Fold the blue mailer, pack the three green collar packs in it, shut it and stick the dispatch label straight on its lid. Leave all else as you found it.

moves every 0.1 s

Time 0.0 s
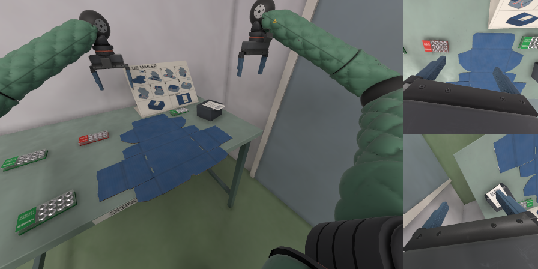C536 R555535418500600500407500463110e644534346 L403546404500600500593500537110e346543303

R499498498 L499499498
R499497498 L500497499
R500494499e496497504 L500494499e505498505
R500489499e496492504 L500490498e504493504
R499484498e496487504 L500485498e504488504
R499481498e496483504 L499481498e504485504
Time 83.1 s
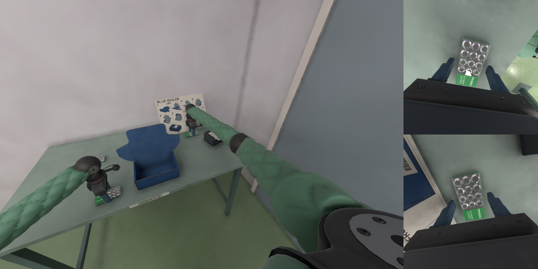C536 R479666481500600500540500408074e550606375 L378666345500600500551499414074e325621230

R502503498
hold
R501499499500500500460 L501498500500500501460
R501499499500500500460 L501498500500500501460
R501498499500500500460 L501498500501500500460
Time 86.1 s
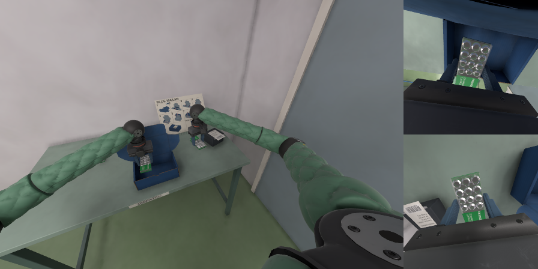C536 R493636413500600501416501446055e607605363 L423639376500600500593500537054e341605283

R499498463499518501500e503507495
R499498476499511500500e499507497
hold
L500499499
hold
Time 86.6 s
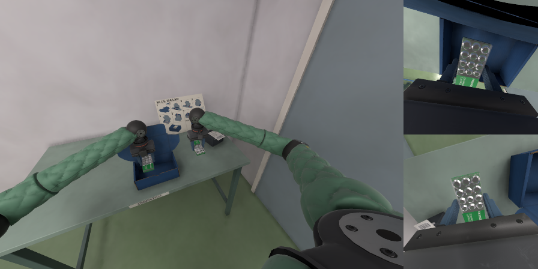C536 R493636403500600500408500460055e609606361 L424640377500600500592500539054e342605284

hold
hold
R498497497 L499497497
R497497497 L497497497
hold
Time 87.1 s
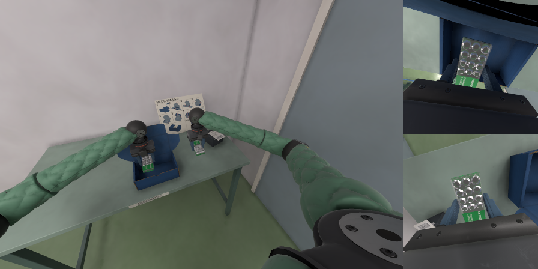C536 R492636403500600500408500460055e609607361 L424639377500600500592500539054e341605283

hold
hold
L498520499
L497541499
L497549498
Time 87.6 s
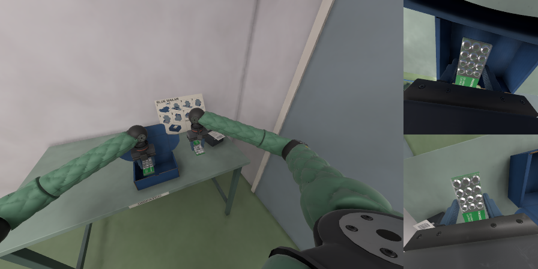C536 R492636403500600500408500460055e609607361 L423649377500600500592501539054e342609281

L498545498
L499536498e506514497
L500523499500500500514
L500510499500500500510
hold
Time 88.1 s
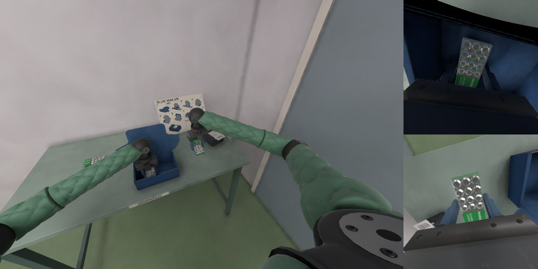C536 R492636403500600500408500460055e609607361 L423666377500600500592501539063e344616278

hold
L499497499
L499488499
L500477498
L501470497
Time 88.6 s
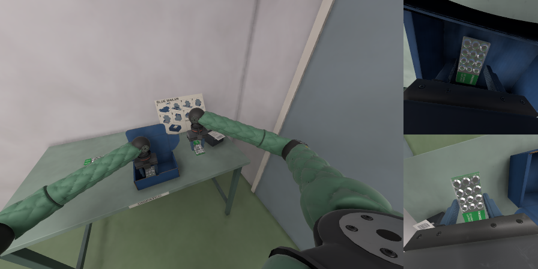C536 R492636403500600500408500460055e609607361 L423661377500600500592500539064e343614279

L501465496
L501461495
L498461493500501500514e495483506
L483468485500507500500
R496498497 L465478477500514500500
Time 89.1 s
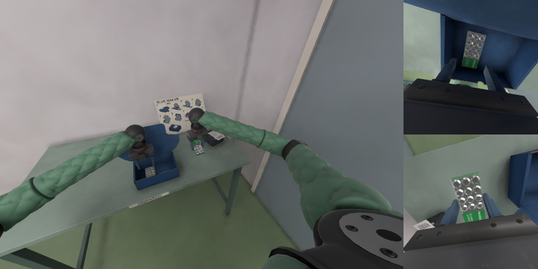C536 R492636403500600500408500460055e608607361 L420643373499600500594501535066e338606279

R478497490e484493511 L455483474500518499500
R460497482e469493517 L454485476500519499500
R453497479e460499517 L453490480499518500500
R452498479e459494518 L450494485499518500500
R453497480500501501500e458493517 L449496490500519500500
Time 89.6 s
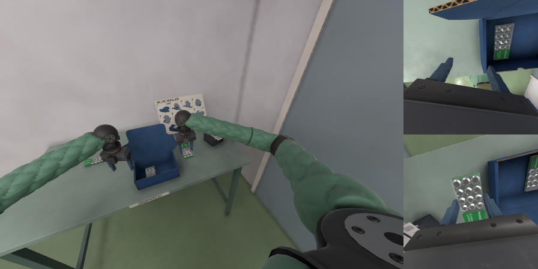C536 R474636395501600500408500460055e595603369 L395637363500600500600500501078e323597260

R454497479e455502512 L449497492500518500500
R454497479e452508509 L451498494500518501500
R454498481e453497511 L452499499500518501500
R454506484e455489512 L454502509500518500500
R459510490 L458503520500518500500
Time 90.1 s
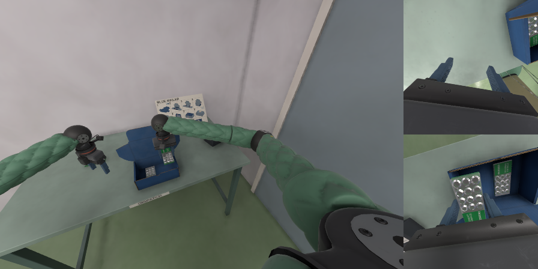C536 R448637386500600500408500461055e572601376 L368637363500600500594500466078e317590247

R476508496 L461505528500518501500
R494502499 L464506533500518501500
L464505535501519501500
L465505534501518501500
L463506534501518500500e513498532
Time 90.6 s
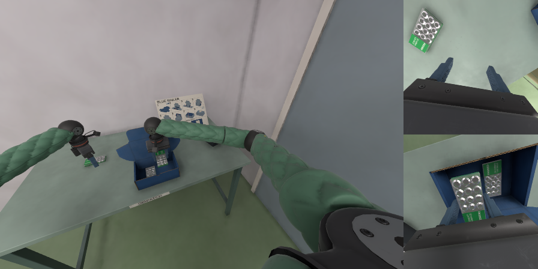C536 R441640384500600500408500461055e567602376 L347641380500600499577499436078e320589256

L462506534501518500500e514496533
L463505534501518501500
L464506535500518501500
L464505536501519501500
L467505532501517501500
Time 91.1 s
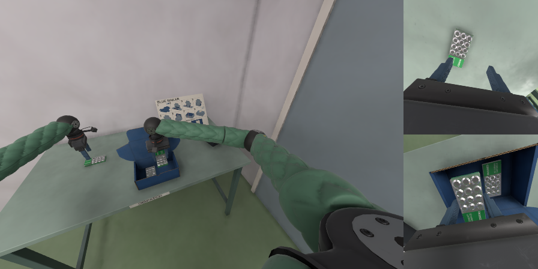C536 R442640384500600500408500461055e567602376 L326646400501600499550499413078e328587272

L480502518501510502500
hold
hold
hold
L502498500500500500500
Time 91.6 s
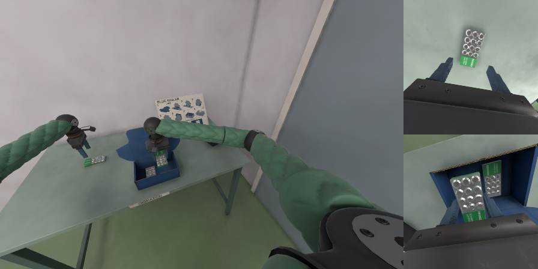C536 R441640384500600500408500461055e567602376 L320646404500600500542500409078e330586276

L502499501
R502499501
R503499501
R503499501
hold
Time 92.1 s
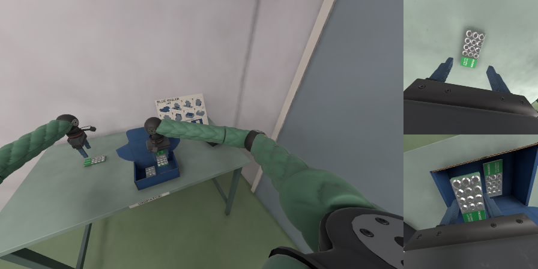C536 R442640384500600500408500461055e567602375 L320647404500600500542500409078e330586277

hold
R501498499
R501501499 L502501500500500500496
R501520500 L505514501
R501540500 L509528503e515513516
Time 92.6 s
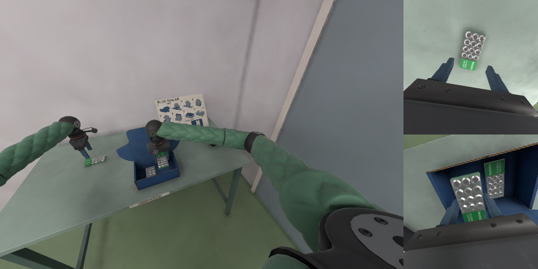C536 R442647385500600500408500461055e567604375 L321652405500600500542500409074e331587278

R501548500 L508534503e516515517
R501544500 L504532501e516516515
R501533499 L502526499e515515513
R501521498 L502518498e513511513
R501509498 L501507499
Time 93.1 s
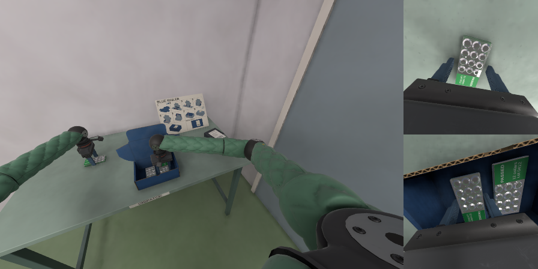C536 R442666384500600500408500461055e568613371 L323666405500600500542500409074e334593279

hold
R501499500 L502498499
R501499500500500500514 L502499499500500500460
R501499500501500500510 L501499499500500500460
L501498500500500500460
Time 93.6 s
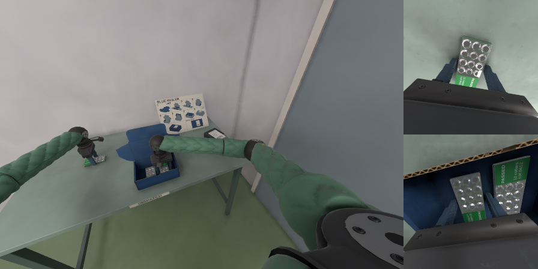C536 R442666385500600500408500461065e568613371 L323667406500600500542500409055e334594279

L501497499500500500460
L501497499500500500490
L501497499500500500490
R501497499 L502494499500500500490
R501488499 L502478499
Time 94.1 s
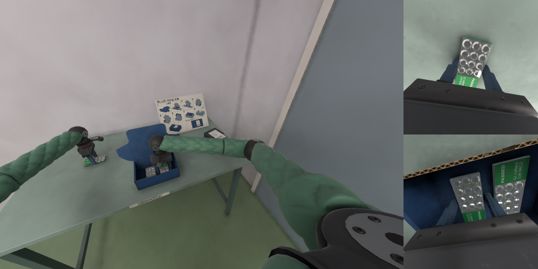C536 R442665384500600500408500461065e568613371 L323666405500600500542499409054e334594279

R501477499 L501460499
R502468498 L502448499500494500500
R503465496e496487506 L506449496500487500500
R504463495e496484507 L514462486500485500500
R505460495500499501500 L523474477500485500500
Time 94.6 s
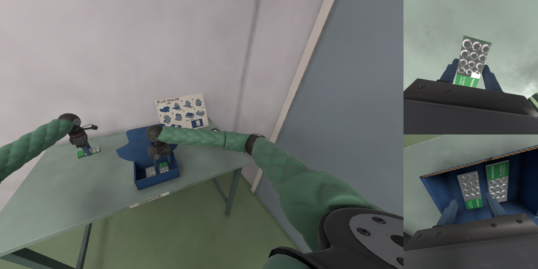C536 R442648383500600501408500461065e568606374 L326643402500600500558500418054e329586275

R512465496501494505500 L532486470500485500500e490502482
R520469497503490510495 L538491465500484500500
R525475499505488512500 L540493463499484499500
R525477502505487513500 L540493462499484499500
R524483505504488513500 L538494463499485499500
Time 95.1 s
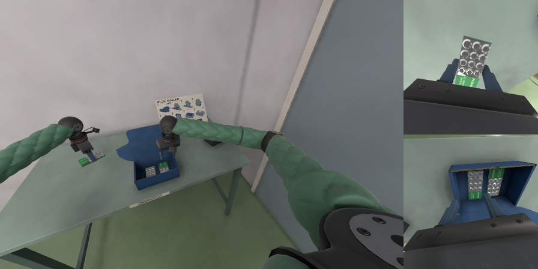C536 R453633383479598506419486443060e586601373 L346639383499600500579501439054e321588259

R523486509505488513500 L539495463500485499500e495507484
R523488510505488512500 L539495464500485499500e495504485
R523488510505488512500 L539495463499484500500
R523488509505488513500 L540495466499484500500
R524489510505487513500 L542495472499484499500
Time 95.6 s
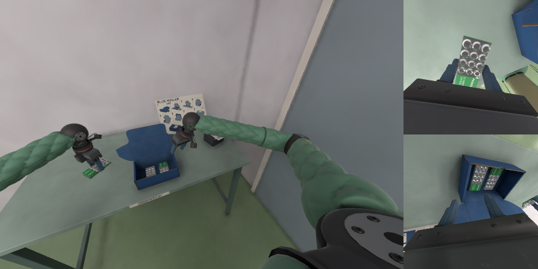C536 R465627389455589508439476424060e610600364 L366636364499600500594501465054e316590248

R524488510504487513500 L546496483500485499500
R524489510504488513500e534494482 L549498493500485500500
R524489509505488512500 L552498501499485500500
R524487509505488513500 L554497505499484499500e518512535
R522488508505487513500 L554497507500484499500
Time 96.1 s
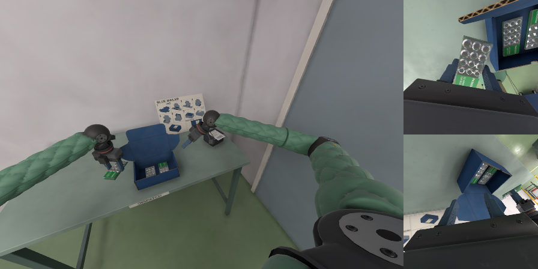C536 R477621394435576502465472411060e630596353 L393636363500600500600500494054e321595257

R519488508505487513500 L551497509500485500500
R511488509505488513500 L549498513500485500500
R501488510505488512500 L547498517500485500500
R489489511505488512500 L547499521501485500500
R480490512505488513500 L546501524501485500500e533510542
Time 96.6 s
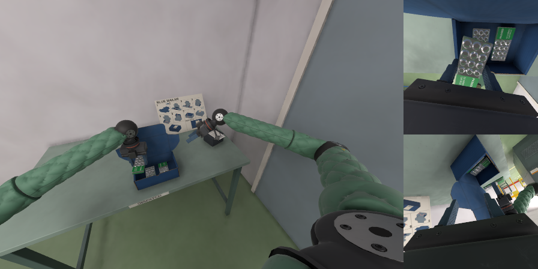C536 R478616400420559491493476403060e635598348 L419636372499600500597501523054e334602277

R477491511505487513500 L542507526501484499500e534510539
R477489511505487513500 L537511525500485499500
R478490510505488513500 L521507514500491500500
R478490510505488513500 L507501504
R478489510505488513500
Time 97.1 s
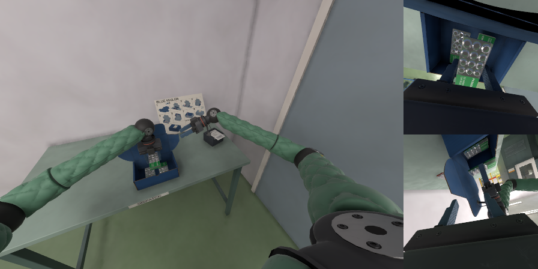C536 R466611407411539475521487403060e621611351 L432640380500600500592501539054e346606289

R478489510506488513500
R479491511505488512500e458521511
R481491511505489511500e458517511
R488493506503493507500e470511508
R496497500501498503500e486505504
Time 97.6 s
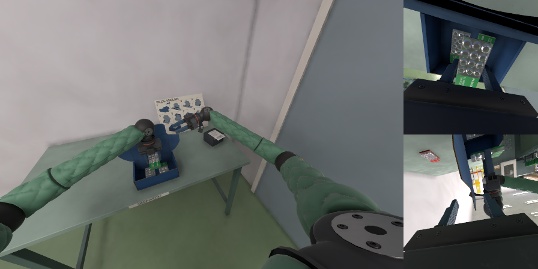C536 R458608412411526462539500408060e604621355 L432640380500600500592500539054e347606289

R500498498e493502502
Re493502502
hold
hold
R498499499
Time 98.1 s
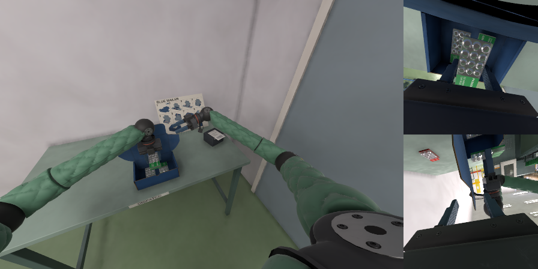C536 R458608412411525462539500408060e604621356 L432640380500600500592500539054e347606289

R497499498 L499499500
hold
hold
hold
L499517500
L499536501
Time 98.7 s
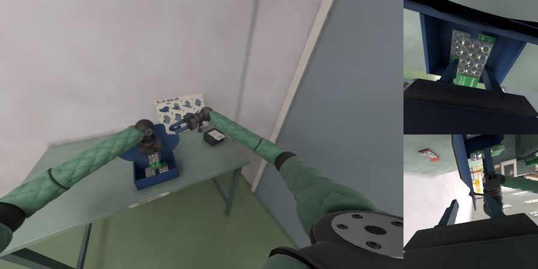C536 R458608412411525462539500408060e604621356 L432643381500600500592500539054e347607289

L499542500
R499498499 L499538500
L500528499
L500518498501501500514
L500508498501501500510
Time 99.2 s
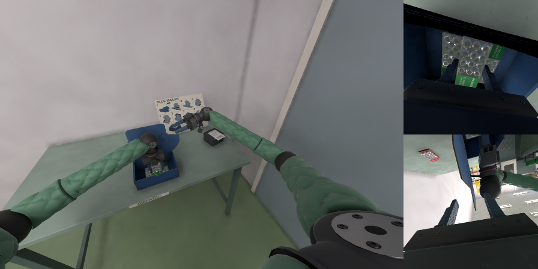C536 R458608412411525462539500408060e604621356 L432661381500600500592500539054e349615285

hold
hold
L499497499
L499485499e501493506
L500470498e499487508
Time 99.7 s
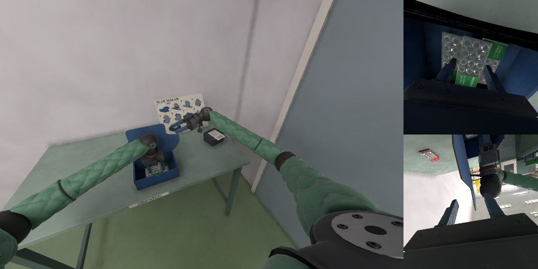C536 R458608412411525462539500408060e604621356 L432660381500600500592500538064e349614286

L502458495e498484509
L502453491501501499500
L495458486505505498500
R499498498 L487467482510509496497
L482475481512512495500
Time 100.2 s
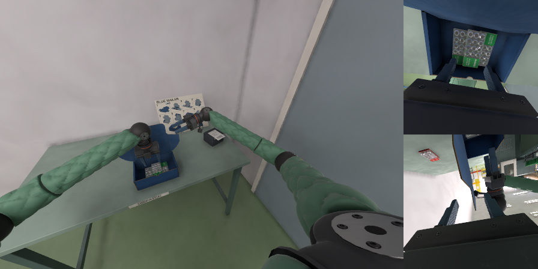C536 R457608412411525462539500408060e603621356 L429639376503600508595494531064e341607282

L480482483512513495500
L476488485512512495500
L474493487512512495500
L471496487513513494500
L471496487513513494500e477498452
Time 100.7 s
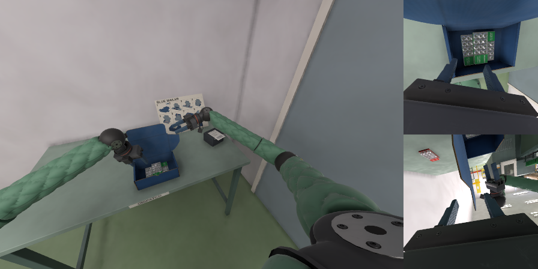C536 R458608412411525462539500408060e604621356 L417633369517594529598480505061e326606259

L471496487512512495500e480496455
L470497487512512495500e482496453
L471497486513512495500
L472497486513512495500
L472496487512512495500
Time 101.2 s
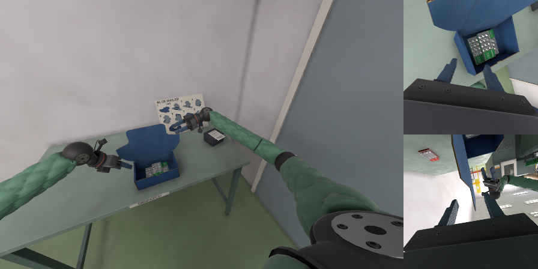C536 R458608413411525462539500408060e604621356 L401632362534583544594474476061e316603232

L472496487512512495500
L472496488513512494500
L473496489513512494500
L478497497512513495500
L482498508512513495500
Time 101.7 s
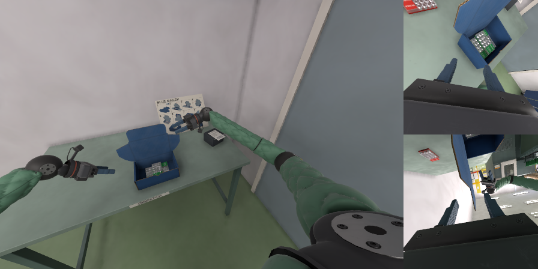C536 R458608413411525462539500408060e604621357 L386631358553568551582473449061e312599212

L486500519513512495500
L489501527513512495500
L491501530513512495500
L491500530513512495500
L491500528513512496500e517528533
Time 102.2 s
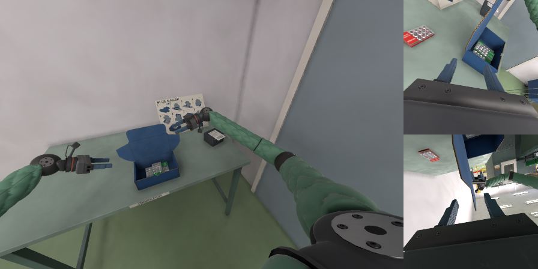C536 R458608413411525462539500408060e604621357 L379632372572549550565480426061e318612219

L491500528513512496500e519528537
L490500528513512496500e521527541
L490501528512512495500
L490500529512512495500
L491501527512511495500
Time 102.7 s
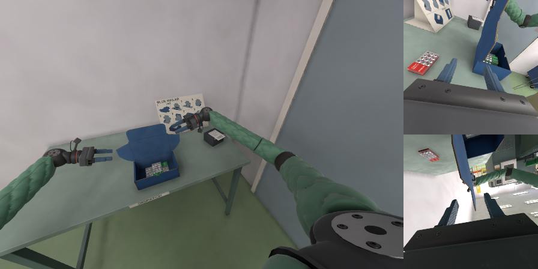C536 R458608413411525462539500408060e604621356 L373633388586530541544495410061e328624238

L496500516508507497500
hold
hold
hold
hold
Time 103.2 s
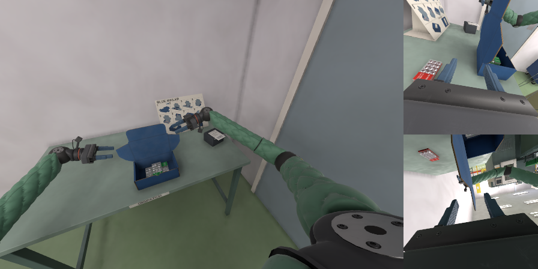C536 R458608412411525462539500408060e604621356 L372633392589525537538500408061e332627244

hold
hold
L501499500
L501498500
hold
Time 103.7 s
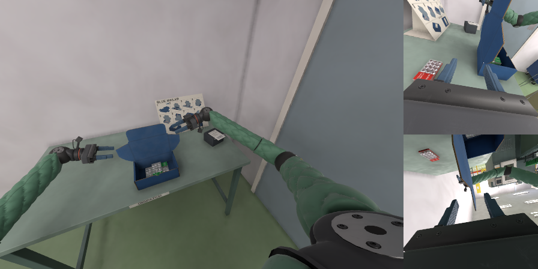C536 R458608412411525462539500408060e604621356 L372633392589525537538500408061e332627245

hold
hold
R482504492500500500461 L521499507e507502516
R465509484 L538499515
R464510484 L529498511
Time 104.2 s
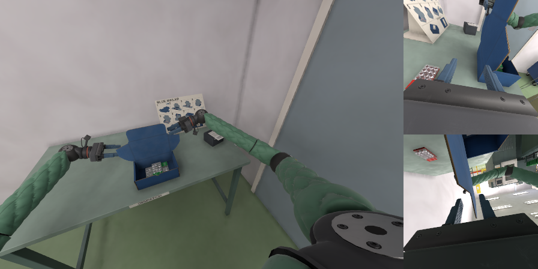C536 R448611409411525462539500408028e599623357 L382633396589525537538500408061e334627248

R473507487 L511498503
R486502492
R496499496
hold
R501498499500500500480
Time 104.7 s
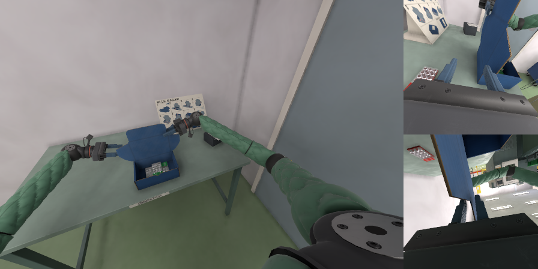C536 R443612406411525462539500408021e595625358 L383633396589525537539500408061e335628249

hold
hold
R501499499
L501498497
L507498487
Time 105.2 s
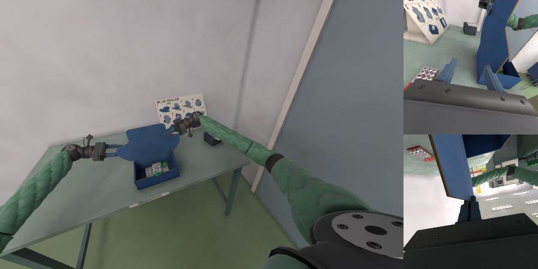C536 R443612406411525462539500408003e595625358 L383633395589525537539500408061e335628248

L514499477
L519498475e497503485
L524498478
L528498484
L531499489500500500496
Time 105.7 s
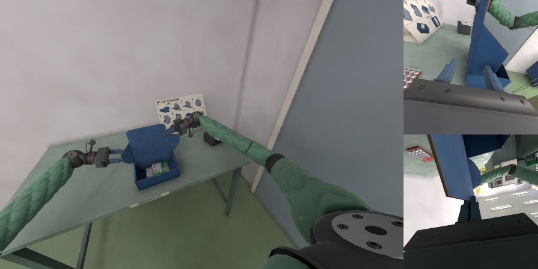C536 R443612406411525461540500408003e594625358 L394633385589525537539500408061e332630239

L533499495
L533499500500500500484
L531499508e509505519
L528498514500500500475
L524498521
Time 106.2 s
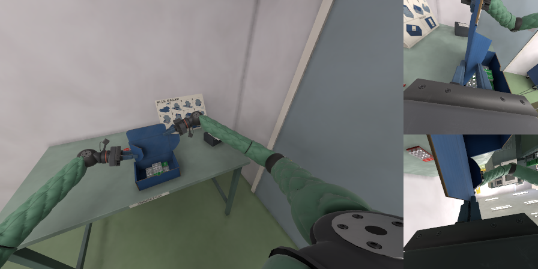C536 R443612406411526461540500408003e594625358 L410633388589525538539500408020e335632243

L521498522500501501475
L512499515500500501500
L507498505
hold
R495499494500500500521
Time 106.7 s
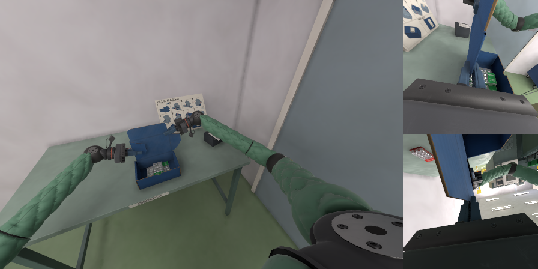C536 R444612407411526462539500408003e595625358 L413633393589526536538500407008e338633249

hold
hold
hold
R504497501500500500536
R518493508501500499500e506493502
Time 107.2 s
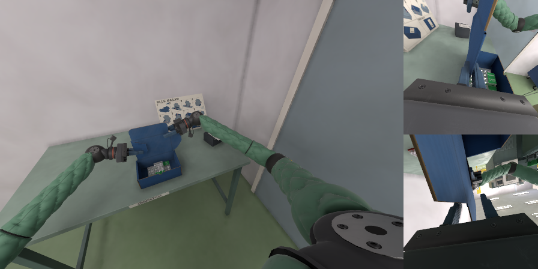C536 R444612407411526462539500408056e595625358 L414633393589526537538500408008e339633250

R531488516501500498500e513485504
R525485520503500493500e506478511
R508485519505500489460e491472519
R494484516506500486460e482469523
R487484511506500486460
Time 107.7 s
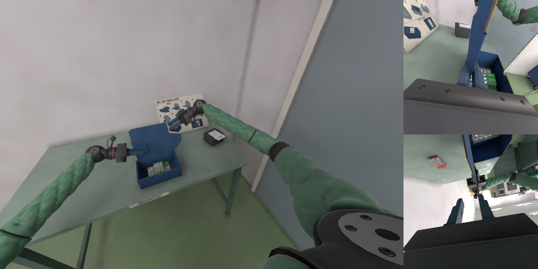C536 R450605417417544465539500408023e597612364 L414633393589526537538500408008e338633249

R476483499504500491466
R470481486502500496500
R484487476501500498500
R504494471e509500497
R514500470e517503493
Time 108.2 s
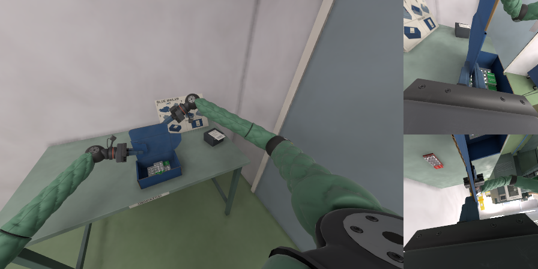C536 R443599407420550466539500408000e594606368 L414633393589526537538500408008e339633249

R514504471e516506492
R512511473
R510519476
R507526481
R505530488
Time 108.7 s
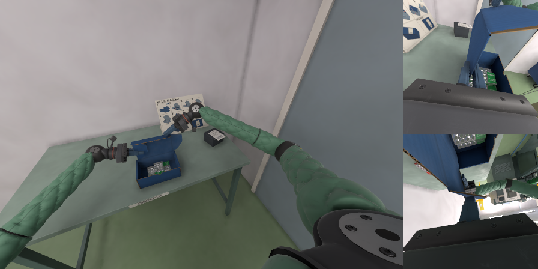C536 R448607396420550467539500408000e603610363 L414633393590527536537501407009e339633250

R502532495
R502529501500500500500
R515512506499500501500e506505494
R531494511499500502500e517497493
R540492518498500505500e520501489
